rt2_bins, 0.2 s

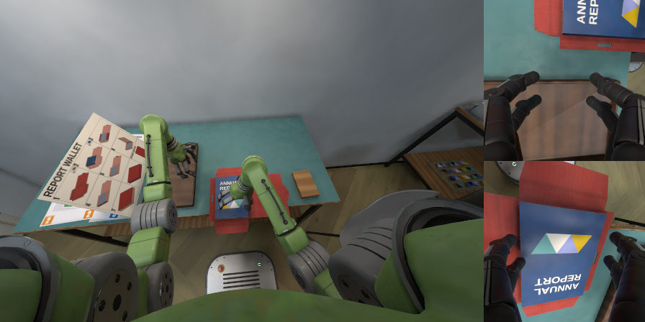R 365 4 60, -6 30 -95, -16 94 30, 123, tips 19 -71 147, 18 68 147, -18 66 147, -18 -66 147. L 525 194 114, -9 -26 -96, -100 1 9, 66, tips 19 41 147, 18 -41 146, -18 -41 146, -18 41 146. Base. Head -5 55. Camera 104 -6 745, 57 -5 -82, -9 -100 0

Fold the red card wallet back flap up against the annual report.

0 116 124 130 147 130 140 33 128 131 128 128 121 128 128 121 128 128 135 128 133 104 120 137 134 126 122 128 128 128 128 128 128 128 128 128 128 128 128 128 128 128 128 128
